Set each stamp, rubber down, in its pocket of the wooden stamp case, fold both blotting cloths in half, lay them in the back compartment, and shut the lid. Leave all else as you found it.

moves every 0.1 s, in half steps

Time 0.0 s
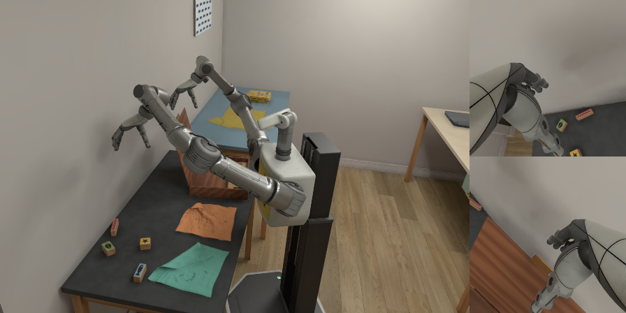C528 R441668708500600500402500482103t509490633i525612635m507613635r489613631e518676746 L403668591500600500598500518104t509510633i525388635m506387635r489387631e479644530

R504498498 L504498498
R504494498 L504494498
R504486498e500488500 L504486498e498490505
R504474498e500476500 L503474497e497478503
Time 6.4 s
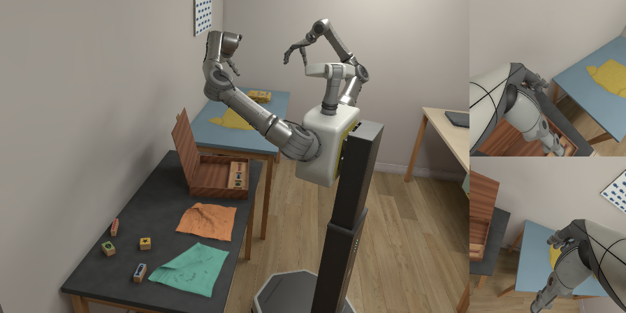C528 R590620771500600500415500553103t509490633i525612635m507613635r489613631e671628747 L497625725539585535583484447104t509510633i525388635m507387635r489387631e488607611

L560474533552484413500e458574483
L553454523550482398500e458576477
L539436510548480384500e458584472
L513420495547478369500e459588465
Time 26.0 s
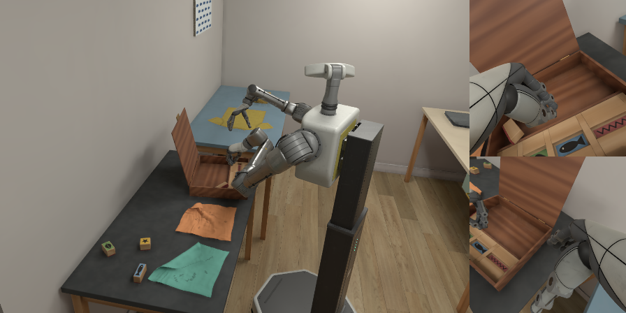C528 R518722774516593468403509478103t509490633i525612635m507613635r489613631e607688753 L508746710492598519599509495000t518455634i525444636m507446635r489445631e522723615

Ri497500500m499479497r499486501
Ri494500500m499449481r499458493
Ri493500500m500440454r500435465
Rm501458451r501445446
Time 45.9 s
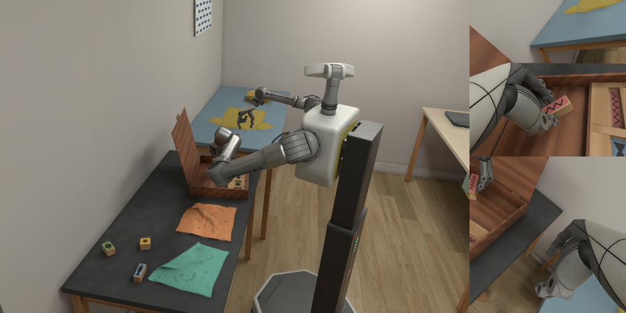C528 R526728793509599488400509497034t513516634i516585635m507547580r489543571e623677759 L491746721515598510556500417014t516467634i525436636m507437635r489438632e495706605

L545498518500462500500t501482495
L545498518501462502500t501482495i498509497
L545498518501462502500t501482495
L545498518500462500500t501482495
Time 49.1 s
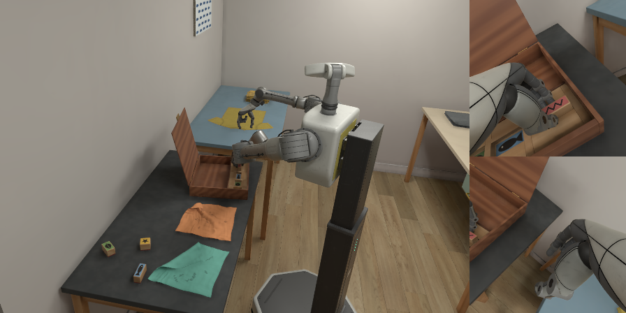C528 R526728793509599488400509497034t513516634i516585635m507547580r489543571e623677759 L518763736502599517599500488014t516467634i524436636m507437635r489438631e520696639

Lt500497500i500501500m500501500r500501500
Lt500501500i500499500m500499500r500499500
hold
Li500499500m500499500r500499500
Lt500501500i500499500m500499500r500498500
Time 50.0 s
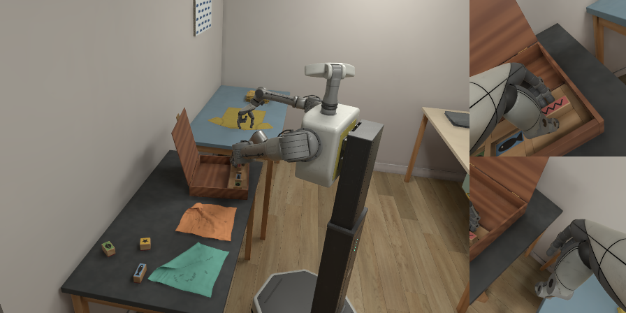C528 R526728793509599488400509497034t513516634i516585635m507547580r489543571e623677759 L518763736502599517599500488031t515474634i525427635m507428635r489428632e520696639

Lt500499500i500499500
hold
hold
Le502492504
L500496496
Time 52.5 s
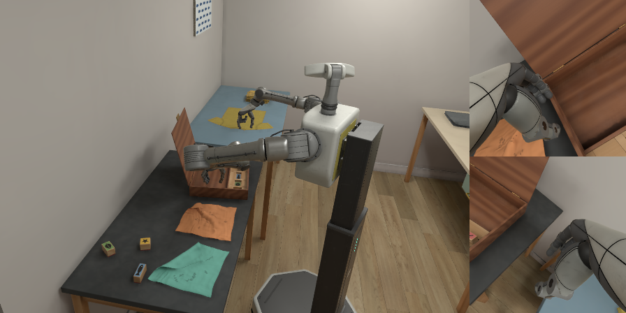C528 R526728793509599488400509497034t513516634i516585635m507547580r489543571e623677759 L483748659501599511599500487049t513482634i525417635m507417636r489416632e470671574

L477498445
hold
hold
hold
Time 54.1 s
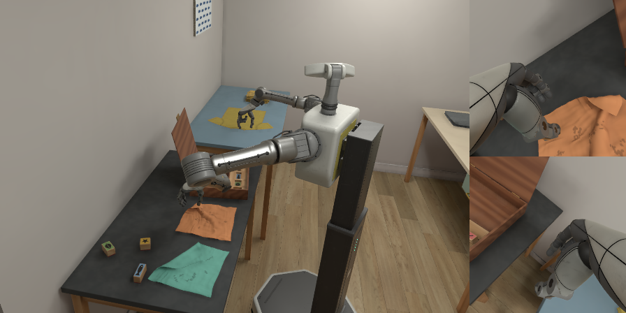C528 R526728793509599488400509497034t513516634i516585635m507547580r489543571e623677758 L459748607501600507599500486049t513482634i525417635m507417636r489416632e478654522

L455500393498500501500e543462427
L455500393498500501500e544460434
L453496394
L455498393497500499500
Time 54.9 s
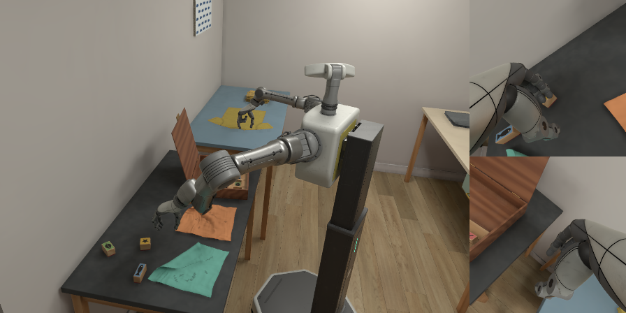C528 R526728793509599488400509497034t513516634i516585635m507547580r489543571e623677759 L441748566501600503599499486049t513482634i525417635m507417636r489416632e497640498

L454498396496500502500
L455498393
L455498395e515488489
L455498395498500501500
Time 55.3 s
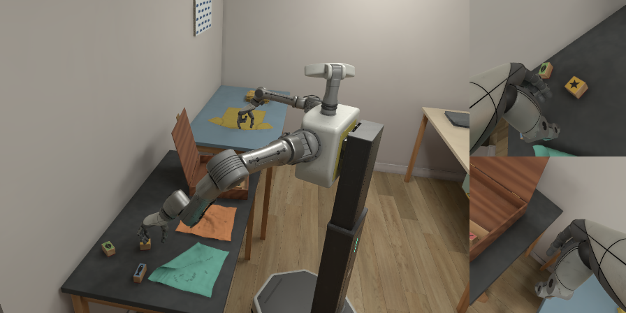C528 R526728793509599488400509497034t513516634i516585635m507547580r489543571e623677758 L429748541501600502599499485049t513482634i525417635m507417636r489416632e502637493

L458504401496500502500
L462518405
L472530434
L487540464
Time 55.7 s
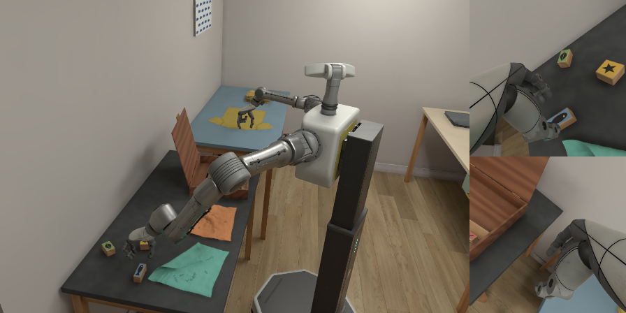C528 R526728793509599488400509497034t513516634i516585635m507547580r489543571e623677758 L421752523501600500599499485049t513482634i525417635m507417636r489416632e503640492

L497532488
hold
hold
L505498502
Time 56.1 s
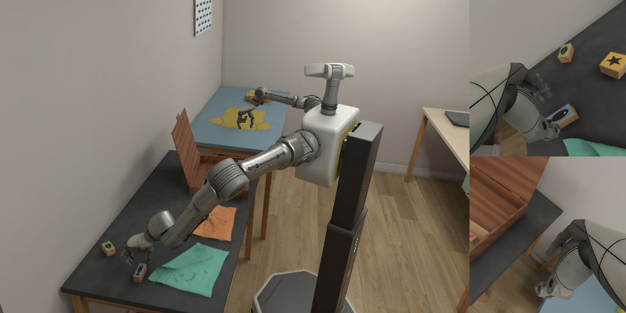C528 R526728793509599488400509497034t513516634i516585635m507547580r489543571e623677759 L420756521501600500599499485049t513482634i525417635m507417636r489416632e502644492

Lt500498500m499501500r500501500
L502512499t501496500i500504500m499504500r500505500
L502528499t500495500i500502500m500502500
L502540499501498502500t500499500i501500500r500501500
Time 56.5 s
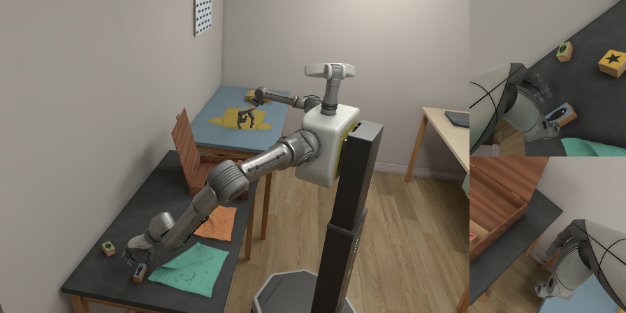C528 R526728793509599488400509497034t513516634i516585635m507547580r489543571e623677758 L420759522501600500599499485043t514478634i525419635m506420636r489419632e502647492

L501544497t500499500i500502500m500501500r500501500
L501542497t500496499m500502499
L500536500498498501500t500501500i500501500m500501500
L500522500t500501500i500501500
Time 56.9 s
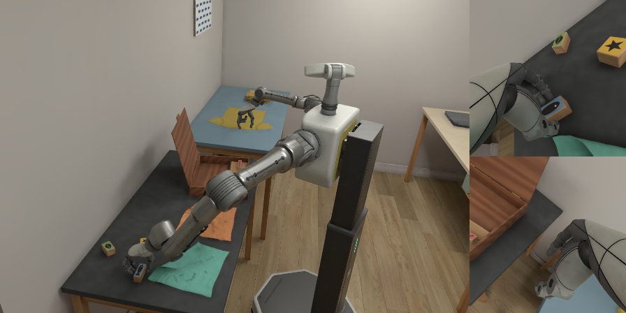C528 R526728793509599488400509497034t513516634i516585635m507547580r489543571e623677758 L420768521500600500599500487039t514476634i525421635m507421635r489420632e501655492

L503508501t500502500m500501500
Lm500501500
Lr500502500
Lt500497500i500504500m500504500r500505500
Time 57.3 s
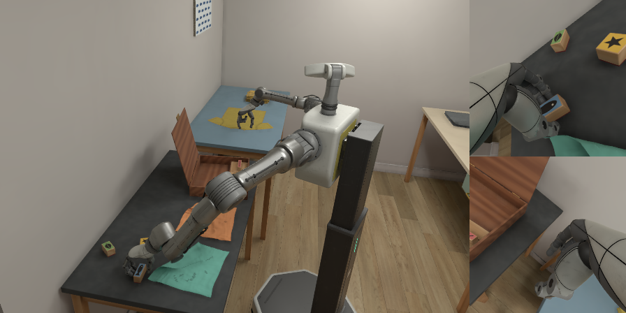C528 R526728793509599488400509497034t513516634i516585635m507547580r489543571e623677758 L420769521500600500599500487040t514478634i525421635m507421635r489420632e501656493

Lt501496501i500505500m500505500r500506500
Li500505500m500505500r500506500
L502498499t501496500i500505500m500505500r500506500
Lt501495500i500505500m500505500r500506500
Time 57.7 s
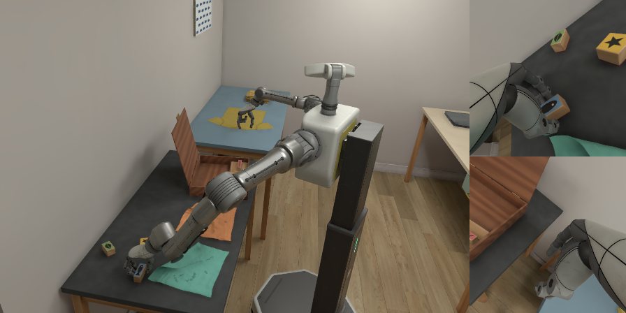C528 R526728793509599488400509497034t513516634i516585635m507547580r489543571e623677758 L420769521500600499599500487031t515474634i525427635m507427635r489428632e501656493

Lt501495500i500505500m500505500r500506500
Lt501496500i500505500m500505500r500503500
Lt500499500i500501500m500501500r500502499
Lt501492498i500504499m500501499r500503499
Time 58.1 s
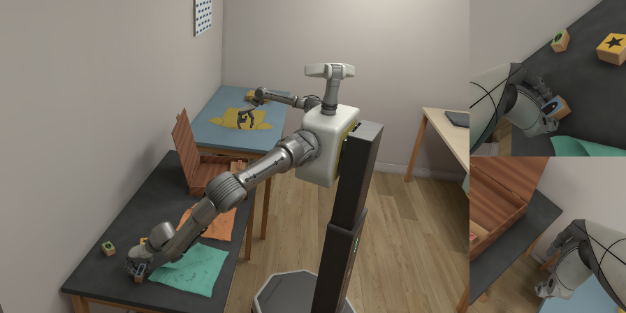C528 R526728793509599488400509497034t513516634i516585635m507547580r489543571e623677758 L420769521500600499599500487025t515471635i525430636m507431636r489432632e501656493

Lt501485496i499507498m500503498
Lt502482495i499509497m500504498
Lt501483495r500503499
Lt501482495i499510497m500506498
Lt501483495
Lt501483495
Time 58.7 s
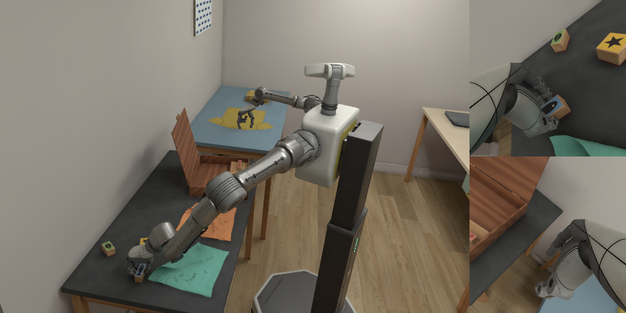C528 R526728793509599488400509497034t513516634i516585635m507547580r489543571e623677758 L420769521500600499599500487022t515469634i525431635m507431635r489432632e501656493

Lt501483495
Lt501482495
Lt501482495
Lt501483495
L504498500t501482495
Lt501482495
Lt501482495
Lt501482495
Lt501482495
L502490499t501482495
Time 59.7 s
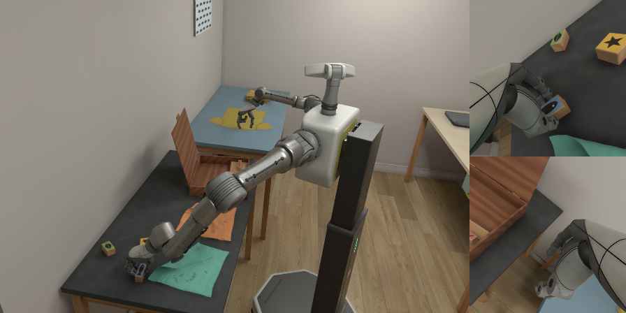C528 R526728793509599488400509497034t513516634i516585635m507547580r489543571e623677758 L420769521500600499599500487022t515470634i525431635m507431635r489432632e501656493

L502468499t501482495
L503440503t501482495
L506412508t501482495
L514404522t501482495e506414504
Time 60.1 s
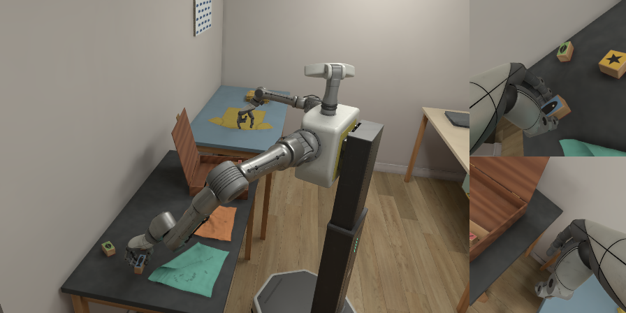C528 R526728793509599488400509497034t513516634i516585635m507547580r489543571e623677758 L420755523499600499599501487022t515470634i525431635m507431635r489432632e502646492

L531424552t501482495e505430507
L545454581t501482495e502460506
L551480595t501482495e493486509
L554494601t501482495e484500513
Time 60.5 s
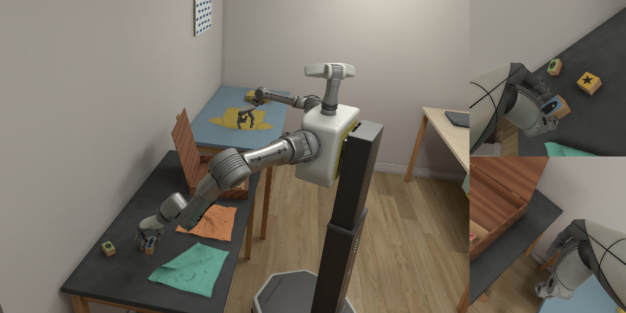C528 R526728793509599488400509497034t513516634i516585635m507547580r489543571e623677759 L429747539499600499599501487022t515470634i525431635m507431635r489432632e503636493

L553500604t501482495e476510519
L555500603t501482495
L555500603502498499500t501482495
L555498603t501482495
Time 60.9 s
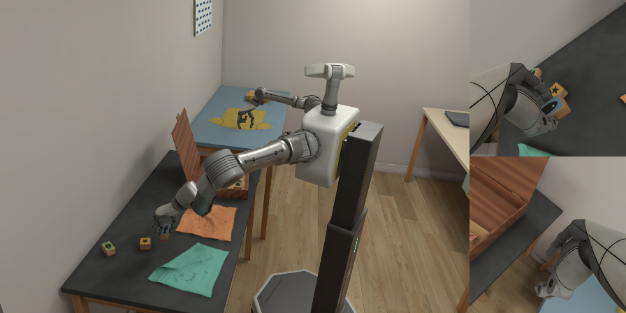C528 R526728793509599488400509497034t513516634i516585635m507547580r489543571e623677759 L440747561500600500599500488022t515470634i525431635m507431635r489432632e498639497

L553498604t501482495
L553498604500500500500t501482495e451532549
L553500604t501482495e446532558
L555500603t501482495e445534565
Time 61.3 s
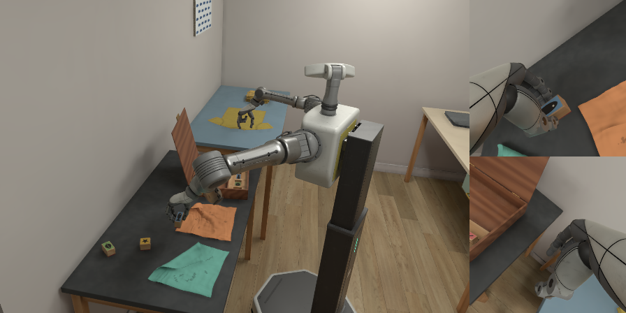C528 R526728793509599488400509497034t513516634i516585635m507547580r489543571e623677759 L451747582499600500599501489022t515470634i525431635m507431635r489432632e489645506

L554498601500500500500t501482495
L554498601t501482495
L554500601t501482495
L553498604500498500500t501482495m499505499e451544595
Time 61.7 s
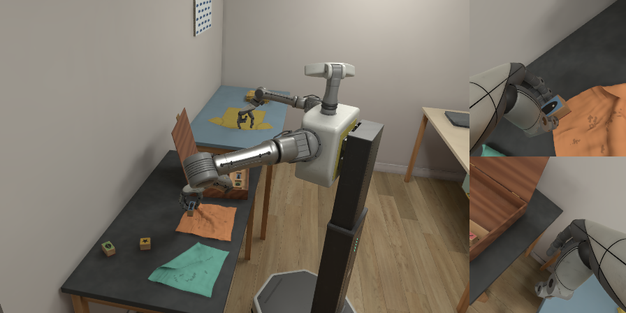C528 R526728793509599488400509497034t513516634i516585635m507547580r489543571e623677758 L462747603499600500599501489022t515470634i525431635m507431635r489432632e479654520

L553498604t501482495e453538609
L555498603t501482495e461540612
L554498601t501482495m500505498e469538611
L553498599t501482495e477536614
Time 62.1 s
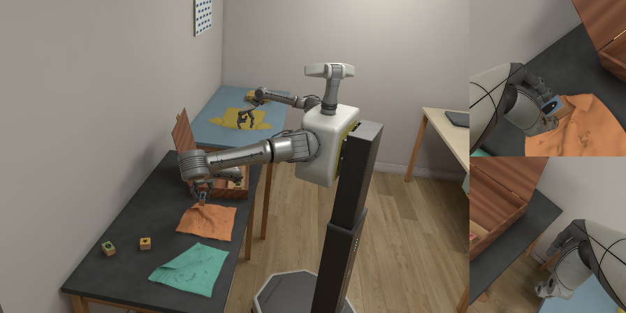C528 R526728793509599488400509497034t513516634i516585635m507547580r489543571e623677759 L473747625499600500599501490022t515470634i525431635m506431636r489432632e471662543

L552498602t501482495e484534620
L554500601t501482495e492534619
L552498602t501482495e501532619
L554498601502498499500t501482495e507526619
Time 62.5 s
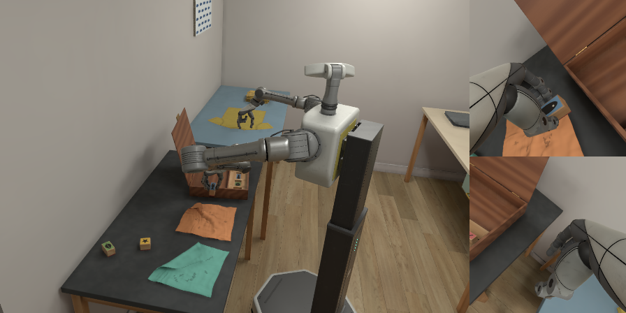C528 R526728793509599488400509497034t513516634i516585635m507547580r489543571e623677759 L484747647499600499600501490022t515470634i525431635m506431635r489432632e469669567

L553498599t501482495
L553498599t500482495
L551498600500500500500t500482495e530522611
L552498602t500482495e537516613
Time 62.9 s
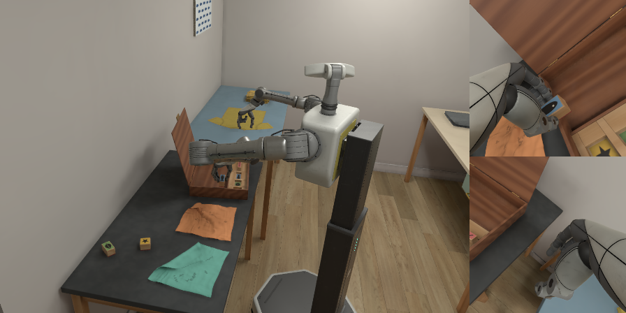C528 R526728793509599488400509497034t513516634i516585635m507547580r489543571e623677759 L494748665500600499600500491022t515470634i525431635m506431635r489432632e474674591

L552496602t500482495e541512606
L553498599t500482495e548514602
L553496599t500482495e553510599
L552496597502498499500t500482495e558506595
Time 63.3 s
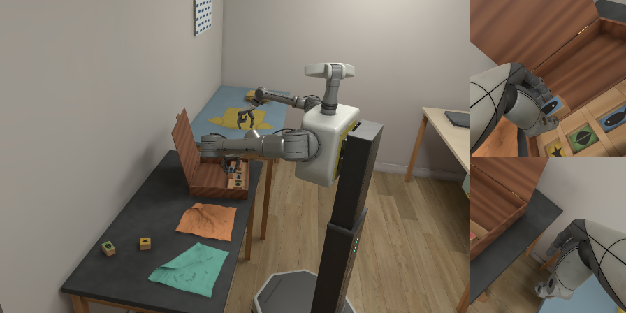C528 R526728793509599488400509497034t513516634i516585635m507547580r489543571e623677759 L507747690500600499600500491022t515470634i525431635m506431635r489432632e483677613

L553498599t500482495
L550502596t500482495i499510497
L544522583503500501500t500482495
L534538564t500482495e563522556
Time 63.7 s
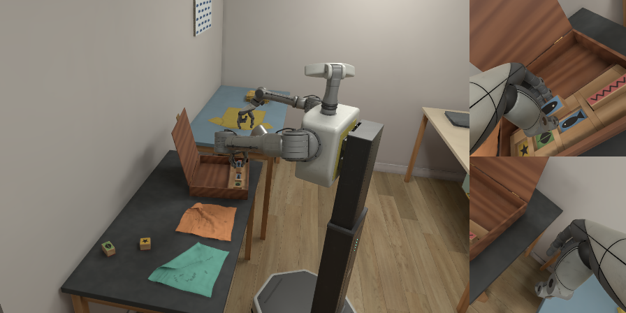C528 R526728793509599488400509497034t513516634i516585635m507547580r489543571e623677759 L517751709500600499600500493022t515470634i525431635m506431635r489432632e498679630

L518548532t500482495e541520530
L505542507t500482495e522522510
L498524494t500482495
L498508494t500482495
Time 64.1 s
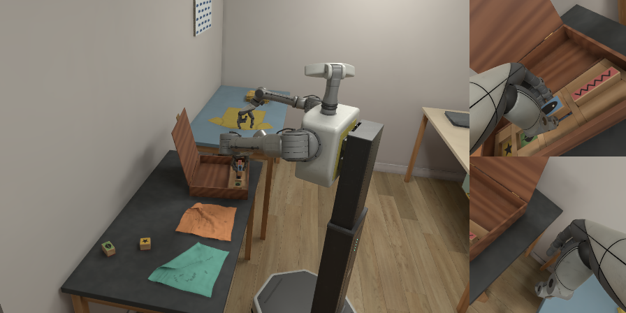C528 R526728793509599488400509497034t513516634i516585635m507547580r489543571e623677759 L518758712500600500600500492022t515470634i525431635m506431635r489432632e503683634

Lt500482495
Lt500482495
Lt500482495
Lt500482495
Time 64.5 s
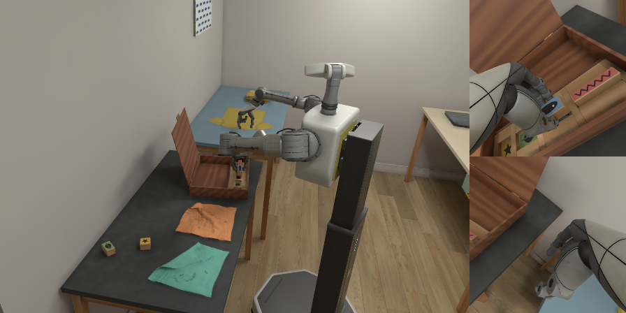C528 R526728793509599488400509497034t513516634i516585635m507547580r489543571e623677759 L518758712500600500600500492022t515470634i525431635m506431635r489432632e503683634

L498498494t500482495
Lt500482495
Lt500482495
Lt500482495
Lt500482495
Lt500482495
L498498494500502500500t500482495
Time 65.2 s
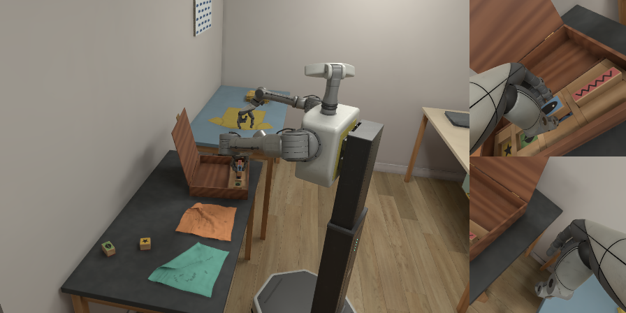C528 R526728793509599488400509497034t513516634i516585635m507547580r489543571e623677759 L518758711500600500600500492022t515470634i525431635m506431635r489432632e503683633

L494498492500506500500t500482495
L494504492500506500500t500482495
L498514496t500482495
L501520497t500482495
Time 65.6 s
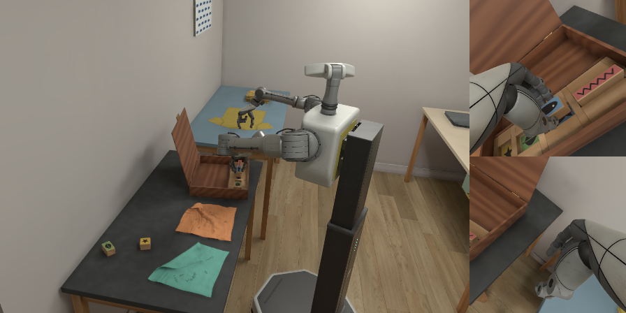C528 R526728793509599488400509497034t513516634i516585635m507547580r489543571e623677759 L517759711500600500599500489022t515470634i525431635m506431635r489432632e502684632

L501518497t500482495
L501514497t500482495
L501512497t500482495
L501506497t500482495
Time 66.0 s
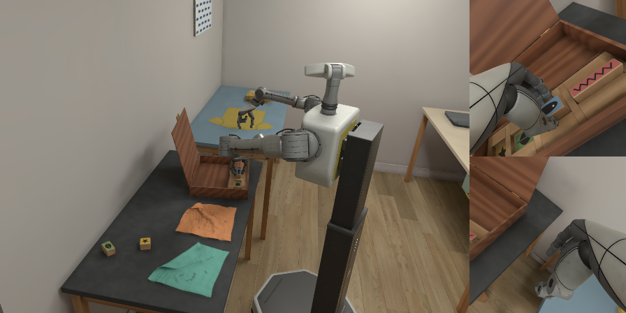C528 R526728793509599488400509497034t513516634i516585635m507547580r489543571e623677759 L517763711500600500599500489022t515470634i525431635m506431635r489432632e503686632

Lt500482495
Lt499482495
Lt499482495
Lt499484495
Lt500493498i499504499m500502499r500501500
Lt500501500i500499500m500499500r500499500
hold
Li500499500m500499500r500499500
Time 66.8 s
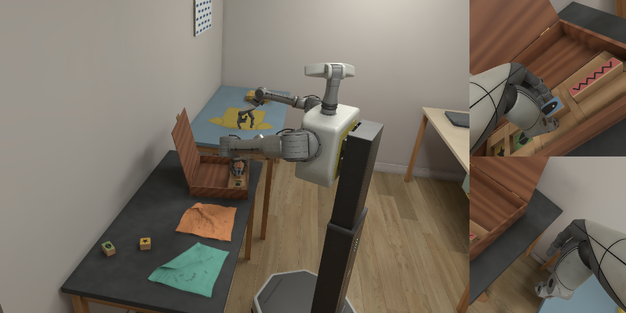C528 R526728793509599488400509497034t513516634i516585635m507547580r489543571e623677759 L517763711500600500599500489025t515472634i525430635m507430636r489431632e503686632

Lt500501500i500499500m500499500r500499500
Li500498500m500498500r500498500
Lt499505500i500494500m500494500r500494500
Lt499506500i500494500m500493500r500491500
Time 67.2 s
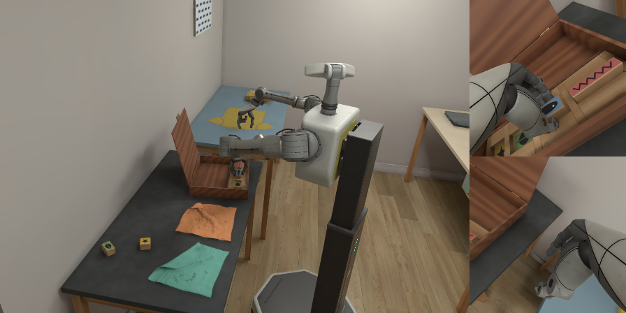C528 R526728793509599488400509497034t513516634i516585635m507547580r489543571e623677759 L517763711500600500599500489028t515472634i525428635m507429636r489430632e503686632

Lt499504500i500495500
hold
hold
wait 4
L501494497
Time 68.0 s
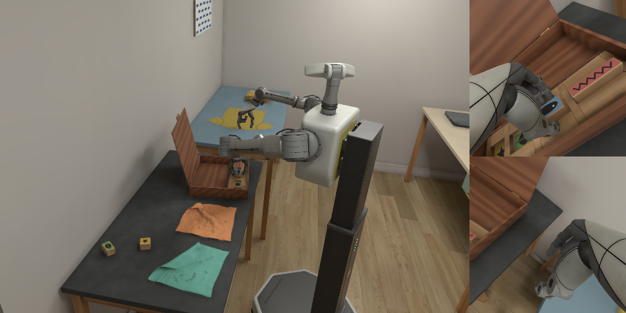C528 R526728793509599488400509497034t513516634i516585635m507547580r489543571e623677759 L517763711500600500599500489039t514477634i525422636m507422636r488421632e503686632

L501478497
L500454496e488474503
L488436481500498500500t500503500i500496500m500496500r500497499e472462490
L471428462500496500500t499506500i500493500m500493500r500493499e456460473
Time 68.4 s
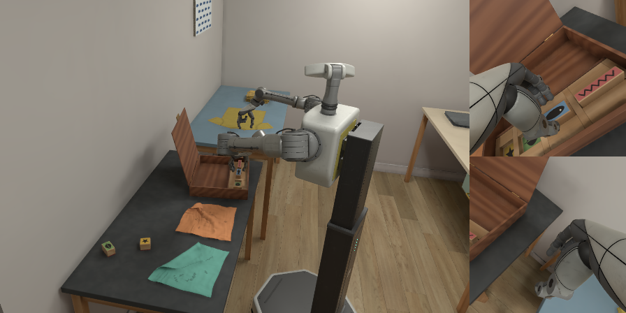C528 R526728793509599488400509497034t513516634i516585635m507547580r489543571e623677759 L516756710500600500599500490040t514477634i525422636m507422636r488421632e500682631

L448444439500492500500t499508500i500491500m500491500r500491500e442468451
L434474422500488500500r500494500e440486436
L426494412499486498500e442496425
L424498408497486499500e447496421
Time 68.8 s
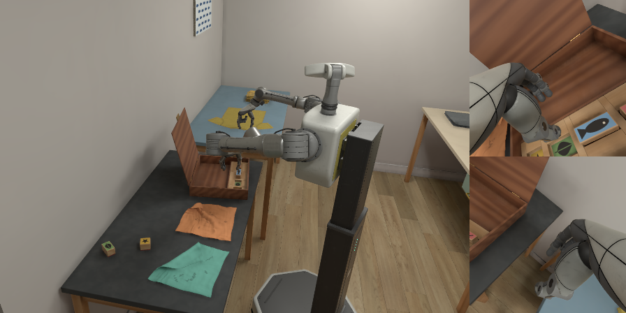C528 R526728793509599488400509497034t513516634i516585635m507547580r489543571e623677759 L503749696500600501600500497056t513485634i525413636m507413636r488413631e487677618

L425498410498488501500e450492419
L427500409498488501500e456494417
L427500409500486500500e460492417
L425498410500486500500e464486415
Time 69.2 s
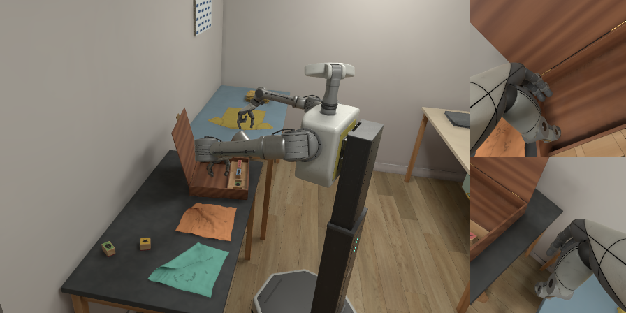C528 R526728793509599488400509497034t513516634i516585635m507547580r489543571e623677759 L487748678500600500600500506056t513485634i525413636m507413636r488413631e477676600

L425500410498488501500e469484417
L428498411498488501500e475486415
L427498409500486500500e478486414
L425498410500486500500e483484414
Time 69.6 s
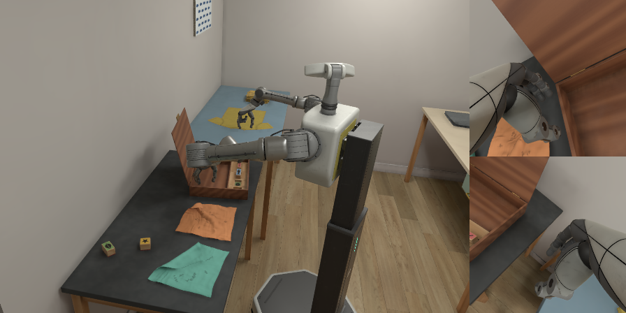C528 R526728793509599488400509497034t513516634i516585635m507547580r489543571e623677759 L472748659500600500599500515056t513485634i525413636m507413636r488413631e471672582

L425500410500488500500e487480419
L426498412500488500500
L428498411500488500500
L427498409498486501500e499480426
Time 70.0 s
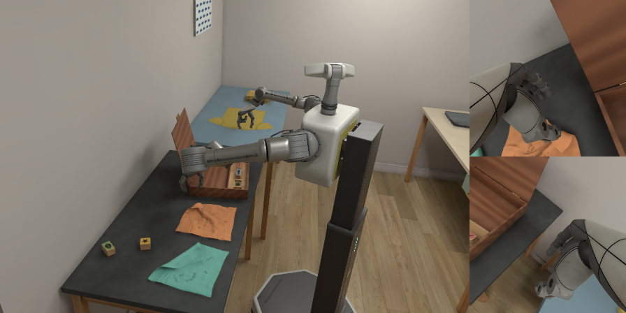C528 R526728793509599488400509497034t513516634i516585635m507547580r489543571e623677759 L456749641500600500597500524056t513485634i525413636m507413636r488413631e469669563

L425498410498486501500e502478432
L425498410500488500500e505482435
L425498410500488500500e508484436
L428498411501488502500e509484444
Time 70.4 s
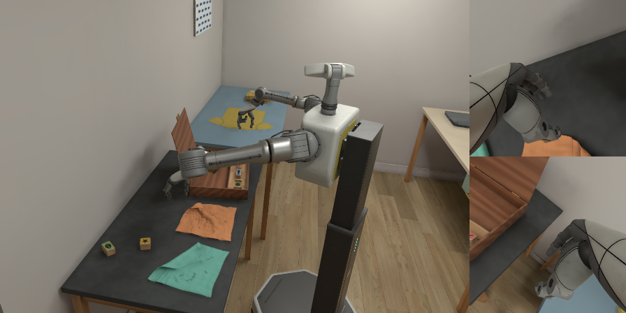C528 R526728793509599488400509497034t513516634i516585635m507547580r489543571e623677759 L440749623501600500595499533056t513485634i525413636m507413636r488413631e470664549

L428498411501486502500e509484450
L427498409501486502500e510482452
L428498411500488500500e511486459
L428498411500488500500e508490468
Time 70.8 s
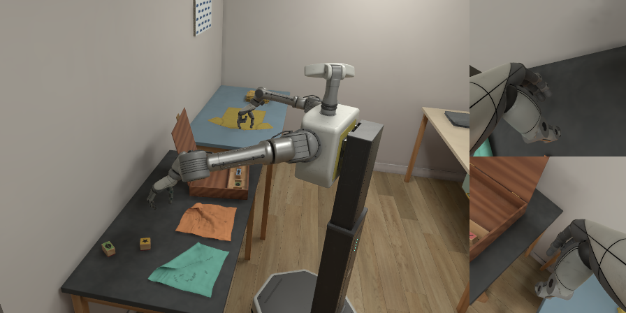C528 R526728793509599488400509497034t513516634i516585635m507547580r489543571e623677759 L424749605500600500591499541056t513485634i525413636m507413636r488413631e472660537

L426498412498488501500e511492469
L428498411499488503500e508496477
L428496411501486502500e506494482
L428498413501486502500
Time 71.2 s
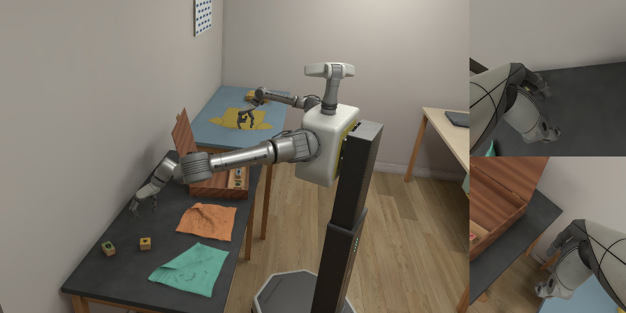C528 R526728793509599488400509497034t513516634i516585635m507547580r489543571e623677758 L408748587501600500587500549056t513485634i525413636m507413636r488413631e474658531

L428498411501488502500
L428498411499488503500
L428498411498488501500
L428498413500488500500e494514516
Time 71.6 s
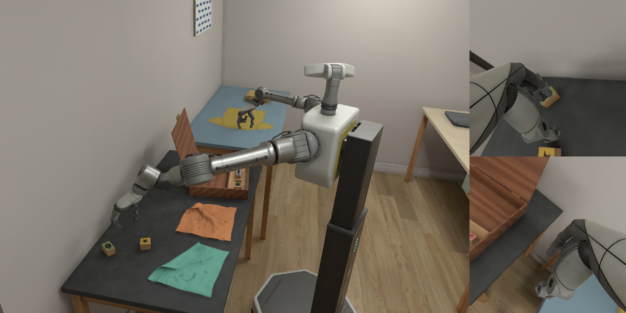C528 R526728793509599488400509497034t513516634i516585635m507547580r489543571e623677759 L392748569501600500582499557056t513485634i525413636m507413636r488413631e475659529

L431506419501488502500e491518525
L436516425499488503500
L456528447499492503500
L480540474499496503500
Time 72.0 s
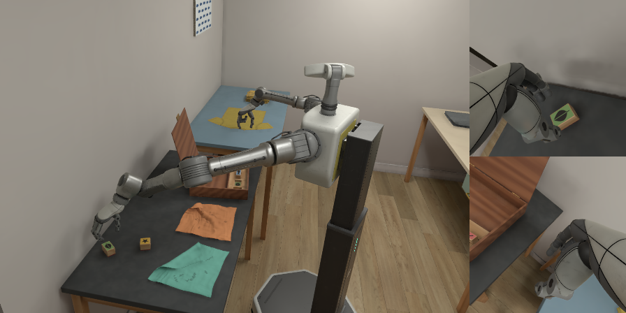C528 R526728793509599488400509497034t513516634i516585635m507547580r489543571e623677759 L379752553501600500578499563056t513485634i525413636m507413636r488413631e474664534

L497532493
L502514499
hold
hold
